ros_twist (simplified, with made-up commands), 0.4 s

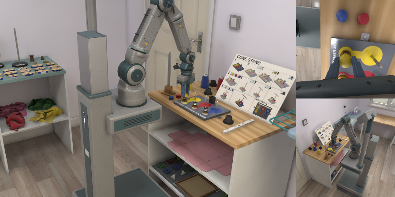R 411 -14 827, 0 0 -100, 98 20 0, 29. Base. Camera -705 -1329 1524, 50 77 -39, 84 -54 1

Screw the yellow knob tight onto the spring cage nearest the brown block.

twist: {linear: {x: -0.001, y: 0.000, z: 0.000}, angular: {x: 0.00, y: 0.00, z: -1.97}}
gripper: {position: 0.001}
cmd_vel: {linear: {x: 0.000, y: 0.000}, angular: {z: 0.000}}
